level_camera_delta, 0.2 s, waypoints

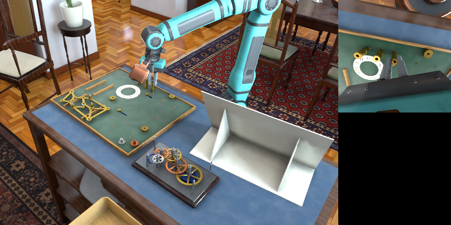R -55 755 1208, 0 100 0, 95 0 -30, 15. Base. Camera 820, 2 61 79, 100 -3 0

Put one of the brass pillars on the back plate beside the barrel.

R500490500500500500485 B500500500
